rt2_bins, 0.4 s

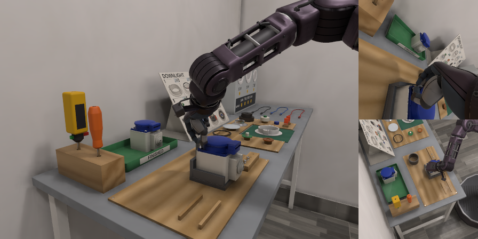R 543 22 95, -5 -26 -97, 98 -20 0, 0, tips 15 29 91, 16 46 92, 5 37 57, -8 35 50, -18 34 45. Base. Camera 131 372 283, 80 -56 -23, -57 -82 0

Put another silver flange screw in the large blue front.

0 128 128 123 131 129 128 255 128 128 128 128 128 128 128 128 128 128 128 128 128 128 128 128 128 128
